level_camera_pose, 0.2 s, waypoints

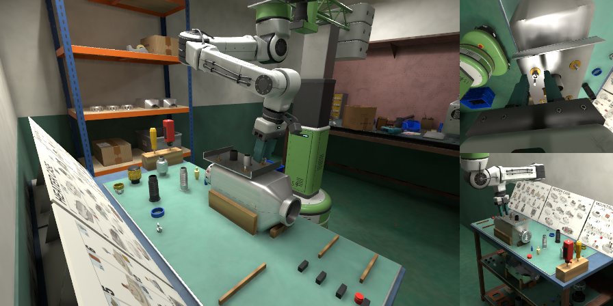R 105 215 649, -16 97 17, -74 0 -67, 32. Base. Camera 407, 1 30 95, 100 -2 0
R526554412484597517426500433032 B500500500

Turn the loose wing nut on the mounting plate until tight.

R526553413499600502426500433032
